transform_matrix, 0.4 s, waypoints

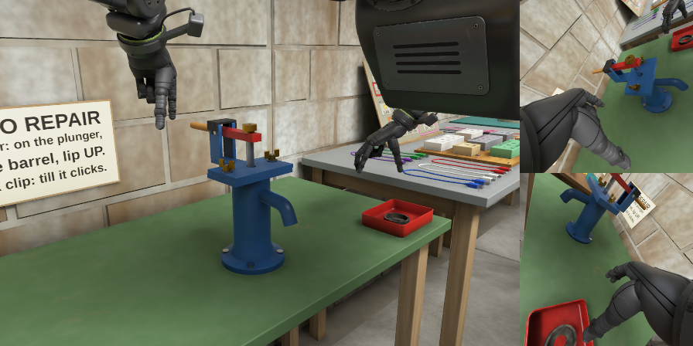R 440 -296 155, 1 0 -100, 61 79 0, 81, tips 12 -10 103, 20 89 104, 5 89 106, -9 34 55, -18 33 50. L 410 246 331, 0 0 -100, -86 52 0, 61, tips 13 11 103, 13 -89 104, 6 -36 62, -8 -34 55, -18 -33 50. Base. Camera -193 462 414, 81 -52 -27, -55 -84 -2
right matrix: -0.793 0.609 0.008 0.440 0.609 0.794 -0.002 -0.296 -0.007 0.003 -1.000 0.155; gripper: 0.081; thumb: 0.012 -0.010 0.103; index: 0.020 0.089 0.104; middle: 0.005 0.089 0.106; ring: -0.009 0.034 0.055; little: -0.018 0.033 0.050
left matrix: -0.515 -0.857 0.004 0.410 -0.857 0.515 0.003 0.246 -0.005 -0.002 -1.000 0.331; gripper: 0.061; thumb: 0.013 0.011 0.103; index: 0.013 -0.089 0.104; middle: 0.006 -0.036 0.062; ring: -0.008 -0.034 0.055; little: -0.018 -0.033 0.050
base: 0.000 0.000 0.000

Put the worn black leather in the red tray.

right matrix: -0.695 0.719 0.008 0.453 0.719 0.695 -0.002 -0.255 -0.007 0.004 -1.000 0.202; thumb: 0.013 -0.011 0.104; index: 0.020 0.089 0.105
left matrix: -0.515 -0.857 0.004 0.410 -0.857 0.515 0.004 0.246 -0.006 -0.002 -1.000 0.331; thumb: 0.013 0.010 0.104; index: 0.013 -0.088 0.104; little: -0.017 -0.033 0.050
